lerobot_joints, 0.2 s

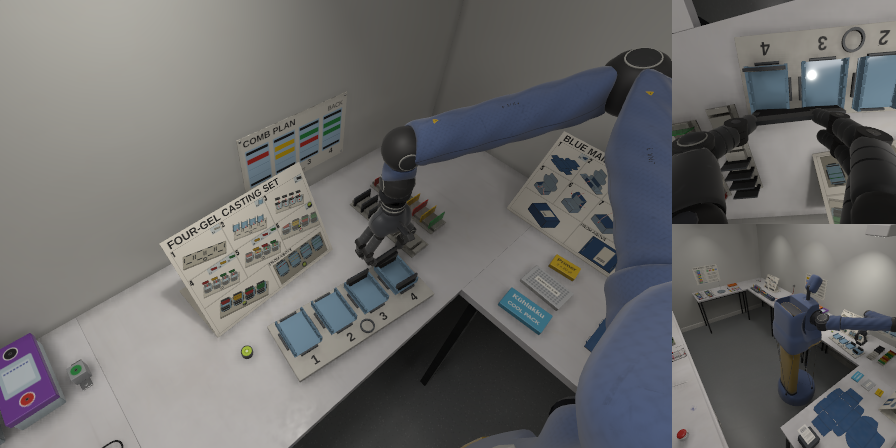R joints 110 51 -122 122 -73 1 74, 630 -327 139, 0 -5 -100, 12 99 -5, 75, tips 0 -46 176, 15 45 179, -15 57 178. Torso joints 732. Base. Camera 196 169 1001, 51 -38 -77, -55 -83 5
{"j1.pos": 109.8, "j2.pos": 51.3, "j3.pos": -122.0, "j4.pos": 121.6, "j5.pos": -72.8, "j6.pos": 0.7, "j7.pos": 73.9, "grip.pos": 49, "thumb_x.pos": 0.0, "thumb_y.pos": -46.3, "thumb_z.pos": 176.3, "index_x.pos": 15.2, "index_y.pos": 44.7, "index_z.pos": 178.5, "middle_x.pos": -15.2, "middle_y.pos": 57.4, "middle_z.pos": 178.2, "t1.pos": 732.2, "forward.pos": 0.0, "left.pos": 0.0, "turn_left.pos": 0.0}

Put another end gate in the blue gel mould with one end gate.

{"j1.pos": 108.3, "j2.pos": 48.6, "j3.pos": -120.4, "j4.pos": 126.7, "j5.pos": -73.4, "j6.pos": -0.4, "j7.pos": 82.9, "grip.pos": 40, "thumb_x.pos": 0.0, "thumb_y.pos": -36.6, "thumb_z.pos": 175.3, "index_x.pos": 15.2, "index_y.pos": 30.7, "index_z.pos": 176.5, "middle_x.pos": -15.2, "middle_y.pos": 58.0, "middle_z.pos": 178.1, "t1.pos": 732.2, "forward.pos": -0.1, "left.pos": 0.0, "turn_left.pos": 0.0}
